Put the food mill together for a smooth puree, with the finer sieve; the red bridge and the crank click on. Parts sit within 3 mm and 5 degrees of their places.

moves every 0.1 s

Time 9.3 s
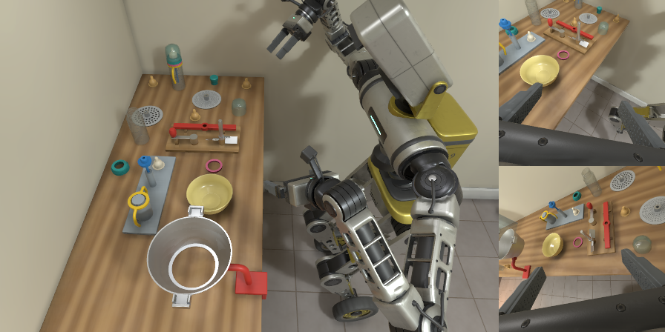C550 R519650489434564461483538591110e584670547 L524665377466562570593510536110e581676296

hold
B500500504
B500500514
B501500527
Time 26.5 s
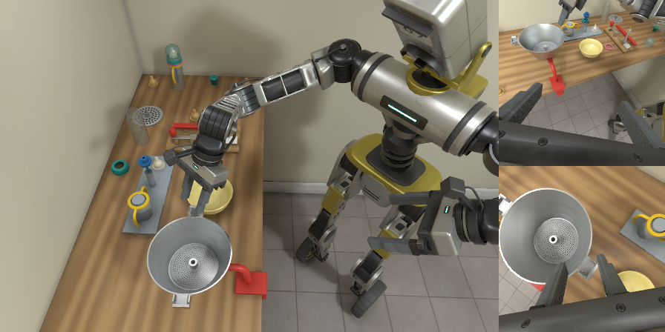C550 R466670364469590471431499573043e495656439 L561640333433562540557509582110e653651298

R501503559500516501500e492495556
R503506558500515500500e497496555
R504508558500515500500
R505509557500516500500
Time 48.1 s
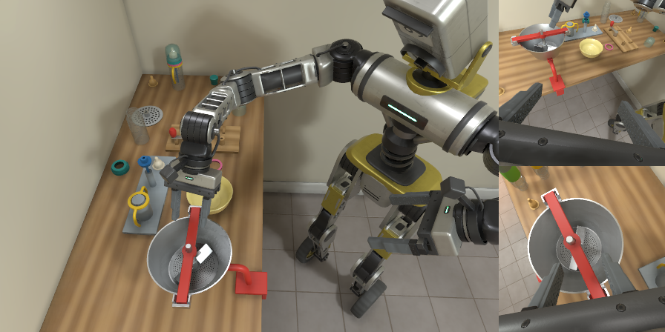C550 R466669352484587453405500532055e492647440 L561640333433562540557509582110e653651298

R496501555500516499500
R495506556500518499500
R495510555500518499500
R495513555500518500500
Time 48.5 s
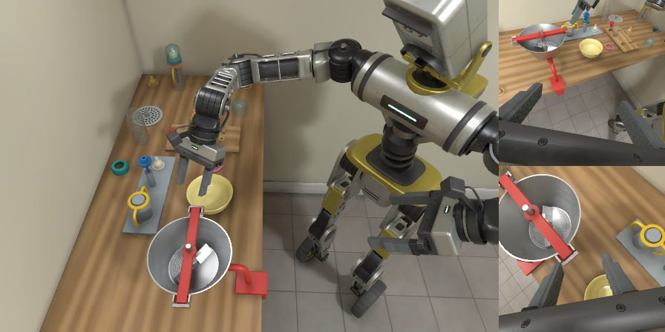C550 R464671376473587458417501555055e492649462 L561640333433562540557509582110e653651298

R494515554501518500500
R494517553501517499500
R493518553500517499500
R494520553500518500500
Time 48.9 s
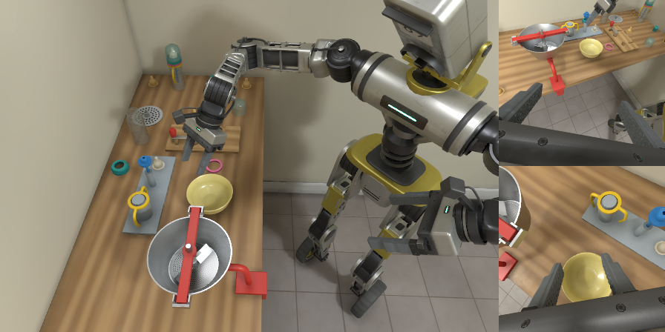C550 R462679400463587467434501575055e498648483 L561640333433562540557509582110e653651298

R494521552500518500500
R494522552501517500500
R493523552501517500500
R494524551500518499500
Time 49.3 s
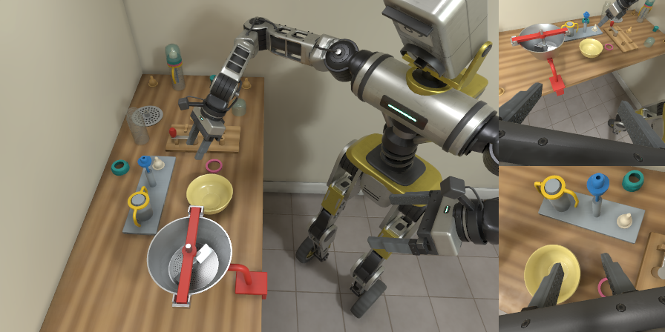C550 R459689422455587478456500590055e507640500 L561640333433562539557509582110e653651298

R494524551500518499500
R494524551500518500500
R494524551500518500500
R494525550501516500500
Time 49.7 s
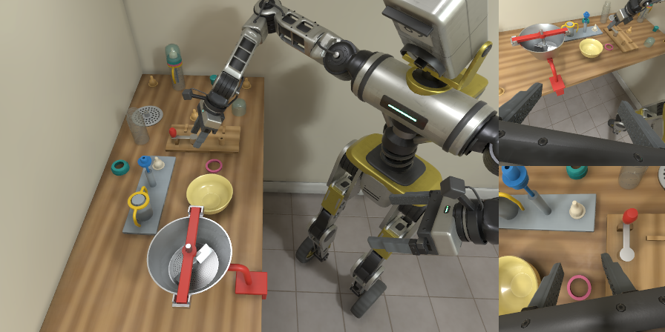C550 R457699444451587491482501598055e516630509 L561640333433562539557509582110e653651298

R494525548501514500500
R494523542500510500500
R495519533500505500500
R495516521
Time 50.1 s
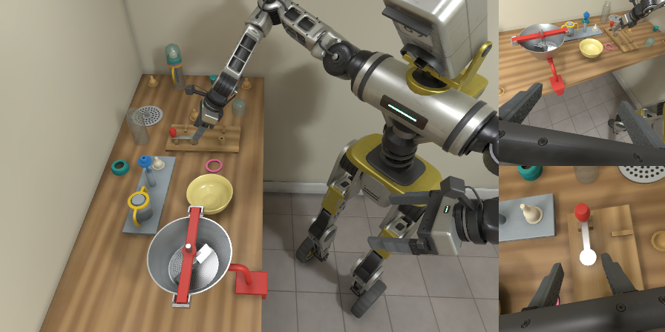C550 R455708461451587497494500600055e519624512 L561640333433562539557510582110e653651298

R496514509
R497511501
R498505499500501500500
hold
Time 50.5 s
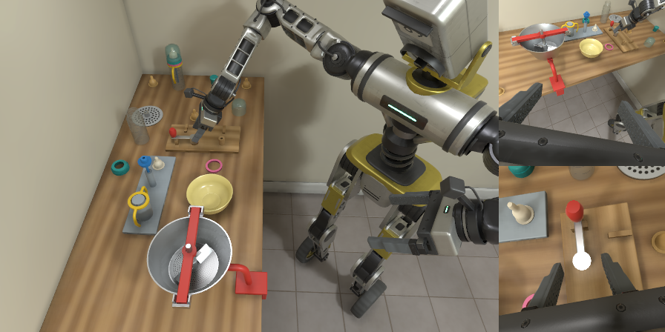C550 R453712462451587497495500600055e518625511 L561640333433562539557509582110e653651298

R500499500
hold
R499503500
R497510499
R496514499
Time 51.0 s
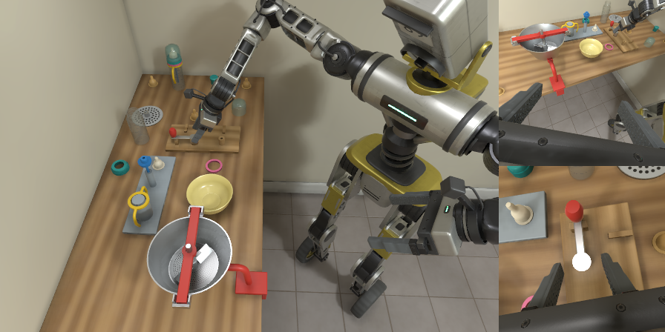C550 R453714462451587497495500600055e518627511 L561640333433562539557510582110e653651298

R496513500
R497510500
R498507500
R499504500
